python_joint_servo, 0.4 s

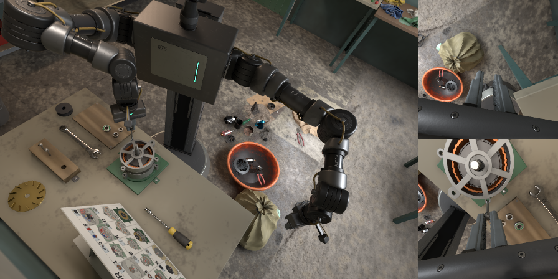R joints 117 12 -104 133 -66 14 -10, 361 -94 188, 0 0 -100, 65 -76 0, 9. L joints 105 65 -124 74 -72 12 -51, 478 620 75, 1 -1 -100, 51 -86 1, 17. Torso joints 725. Base. Camera 858 215 973, -58 -1 -81, -27 95 18
right.servo_j([2.048, 0.215, -1.818, 2.327, -1.152, 0.249, -0.172])
right.gripper.move(0.009)
left.servo_j([1.840, 1.142, -2.167, 1.290, -1.255, 0.207, -0.886])
left.gripper.move(0.017)
torso.move(0.725)
base.move(0.000, 0.000, 0.000)

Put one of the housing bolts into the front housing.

right.servo_j([2.013, 0.204, -1.838, 2.325, -1.154, 0.205, -0.172])
right.gripper.move(0.000)
